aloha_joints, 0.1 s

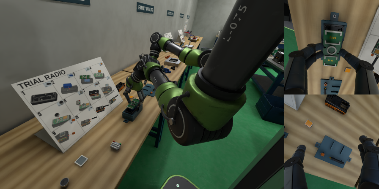R joints 4 19 83 31 -113 36, 612 -186 138, 38 12 -92, 75 -62 23, 126, tips 0 -75 146, 12 74 147, -12 74 147. L joints -33 3 93 -32 -71 -126, 490 25 75, 0 0 -100, 95 31 0, 36, tips 0 27 145, 12 -27 146, -12 -27 146. Torso joints 779. Base. Camera 83 425 478, 56 -64 -52, -73 -68 6
[-0.569, 0.059, 1.623, -0.552, -1.244, -2.198, 0.29, 0.000, 0.027, 0.145, 0.012, -0.027, 0.146, -0.012, -0.027, 0.146, 0.068, 0.327, 1.450, 0.539, -1.975, 0.631, 1.00, 0.000, -0.075, 0.146, 0.012, 0.074, 0.147, -0.012, 0.074, 0.147, 0.779, 0.000, 0.000, 0.000]

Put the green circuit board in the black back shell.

[-0.559, 0.055, 1.620, -0.537, -1.233, -2.203, 0.17, 0.000, 0.017, 0.142, 0.012, -0.018, 0.144, -0.012, -0.018, 0.145, 0.068, 0.328, 1.448, 0.539, -1.974, 0.631, 1.00, 0.000, -0.075, 0.146, 0.012, 0.074, 0.147, -0.012, 0.074, 0.147, 0.779, 0.000, 0.000, 0.000]
